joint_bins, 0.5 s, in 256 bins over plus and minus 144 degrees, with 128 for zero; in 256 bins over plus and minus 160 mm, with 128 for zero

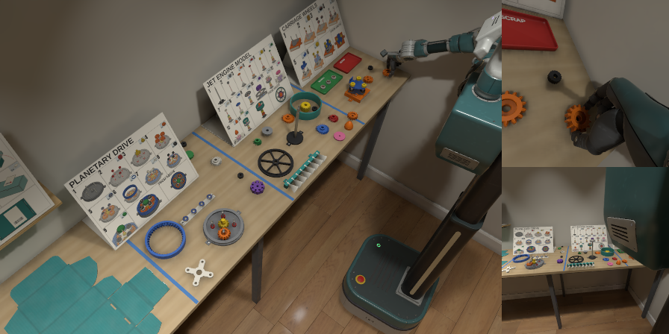R joints 25 77 -56 76 40 -42 82, 446 -614 28, -1 0 -100, 56 -83 -1, 22, tips 15 21 124, 15 73 125, 6 44 65, -10 40 58, -21 40 53. Torso joints 828. Base. Camera 109 1097 1351, 34 -51 -79, -83 -55 0

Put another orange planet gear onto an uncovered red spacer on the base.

129 135 130 143 128 121 131 21 128 128 128 128 128 128 128 129 128 127 129 128 128 129 128 128 128 128 128
